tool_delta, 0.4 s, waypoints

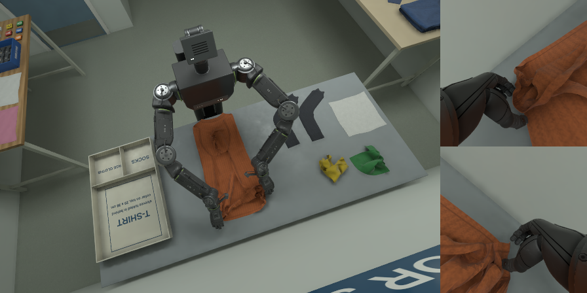R -78 1157 8, 1 100 -6, 22 -6 -97, 40, tips 13 13 104, 17 65 105, 3 66 105, -11 66 102, -23 68 92. L 168 1161 179, 0 100 0, -50 0 87, 50, tips 13 -8 104, 18 -71 105, 4 -71 105, -10 -71 102, -23 -72 92. Base. Camera 1187, -6 93 35, 100 7 0

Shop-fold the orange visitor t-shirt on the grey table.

R510499504500500500501t500500500i500501500m500500500r500500500l500500500 L508500501500500500501t500500500i500500501m500499500r500500501l500500499
